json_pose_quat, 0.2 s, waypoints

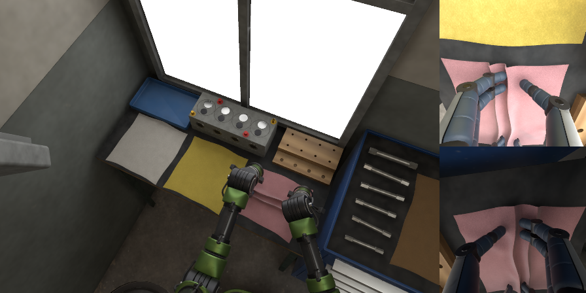R 529 -26 20, 0 0 -100, -98 21 0, 22, tips 0 -20 146, 12 19 146, -12 18 147. L 573 150 20, 0 0 -100, 96 -28 0, 22, tips 0 20 146, 12 -19 147, -12 -19 147. Base. Camera 155 71 1247, 40 18 -90, 26 -96 -7
{"right": {"position": [0.529, -0.026, 0.020], "rotation": [0.001, -0.627, 0.779, 0.000], "gripper": 0.022, "thumb": [0.000, -0.020, 0.146], "index": [0.012, 0.019, 0.146], "middle": [-0.012, 0.018, 0.147]}, "left": {"position": [0.573, 0.150, 0.020], "rotation": [0.001, -0.800, -0.600, 0.000], "gripper": 0.022, "thumb": [0.000, 0.020, 0.146], "index": [0.012, -0.019, 0.147], "middle": [-0.012, -0.019, 0.147]}, "base": [0.000, 0.000, 0.000]}

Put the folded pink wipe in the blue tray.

{"right": {"position": [0.529, -0.026, 0.018], "index": [0.012, 0.019, 0.147], "middle": [-0.012, 0.019, 0.147]}, "left": {"position": [0.573, 0.150, 0.018]}}
